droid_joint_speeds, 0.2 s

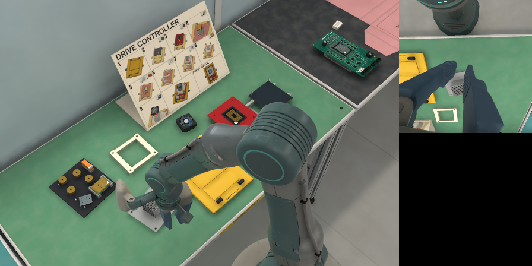R joints -20 9 138 1 33 33, 352 120 135, -1 1 -100, 24 97 1, 20. Torso joints 175. Base. Camera -120 407 1273, 46 -38 -80, -63 -78 1

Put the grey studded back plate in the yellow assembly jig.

[0.68, 0.12, -0.10, -0.02, -0.01, -0.48, 0.78, 0.000, 0.000, 0.000, 0.00]
